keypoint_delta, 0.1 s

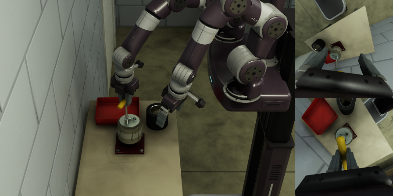R -80 1097 1402, 0 99 16, 88 8 -47, 19. L 81 1040 1248, -18 96 22, -61 6 -79, 94. Base. Camera 1367, 0 61 79, 100 0 0

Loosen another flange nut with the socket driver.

R500498511517504478483500496 L500500500 B500500500
